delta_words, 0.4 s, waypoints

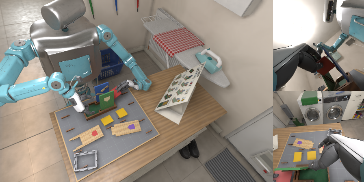R -155 741 442, 54 71 44, 18 42 -89, 42, tips 15 8 125, 15 86 126, 6 43 74. L -24 820 617, -82 32 -47, 27 95 18, 1, tips 14 -40 123, 22 -56 125, 2 -56 125. Base. Camera 1814, 10 79 60, 99 -12 0

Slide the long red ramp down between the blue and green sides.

R close 1t500500500i500501500m500500500 L left 3 down 3 near 2 tipnear 1 cw 1 tipright 1 close 1t500495498i500503499m500503499 B500500500
